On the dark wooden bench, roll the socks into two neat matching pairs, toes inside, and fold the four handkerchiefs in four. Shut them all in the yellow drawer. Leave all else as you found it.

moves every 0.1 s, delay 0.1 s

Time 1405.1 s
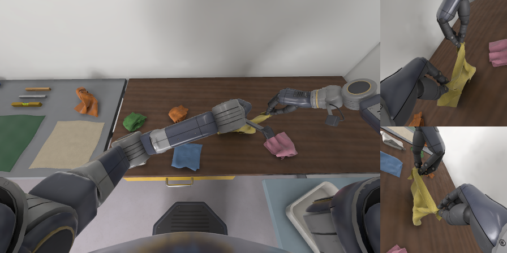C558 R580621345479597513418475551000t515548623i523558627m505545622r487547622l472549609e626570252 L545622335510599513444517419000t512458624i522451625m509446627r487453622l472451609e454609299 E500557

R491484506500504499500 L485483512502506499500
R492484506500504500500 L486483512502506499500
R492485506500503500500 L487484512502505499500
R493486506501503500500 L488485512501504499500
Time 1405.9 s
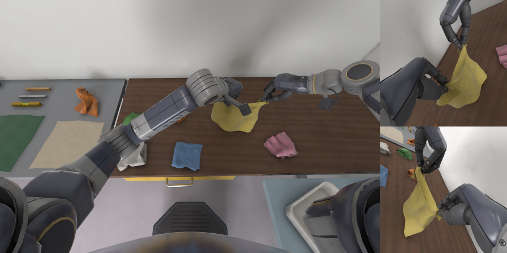C558 R572609350481597515423476559000t515548623i523558627m505545622r487547622l472549609e626562256 L536609346515597516435522427000t511457624i522451625m509446627r487453622l472451609e446606302 E500557

R496490506501502500500 L491490510
R496490506 L491491510501502500500
R497491505500502500500 L492491509
R498492505 L493492509500501499500
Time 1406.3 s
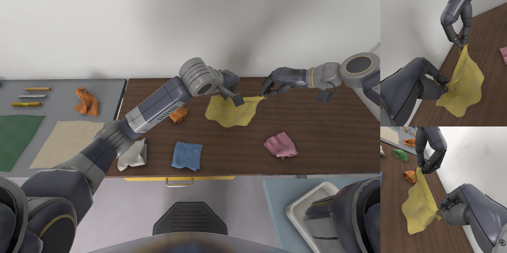C558 R570605353480597516425475561000t515548623i523559627m505545622r487547622l472549609e626558258 L534605350516597517433523430000t511457624i522451625m509446627r487453622l472451609e444603304 E500557

R498493504500502499500 L493493508500501499500
R498493504 L493494507
R498493504 L494494507501501500500
R499494504501502500500 L494494507
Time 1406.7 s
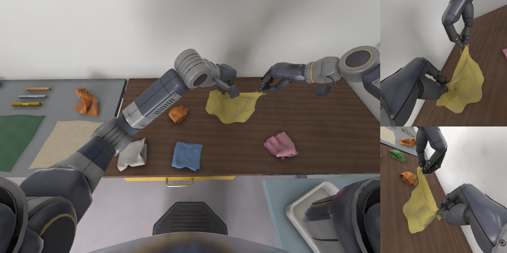C558 R569602355481597516425475562000t515548623i523559627m505545622r487547622l472549609e626556260 L532602354518597517432525431000t511457624i522451625m509446627r487453622l472451609e443601305 E500557

R499495503 L494495506500501500500
R500497501 L496497504
R501498500500500499500
hold
